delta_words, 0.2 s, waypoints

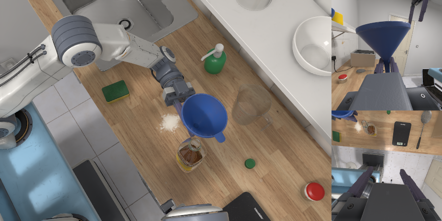R 37 564 -22, 0 100 0, 57 0 -82, 80. L 89 744 220, 38 -11 -92, -91 -21 -35, 17. Camera 1094, 1 94 35, 100 -1 0

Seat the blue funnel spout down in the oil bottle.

R right 0 L right 6 down 6 near 21 tipaway 4 cw 2 tipright 10 close 17
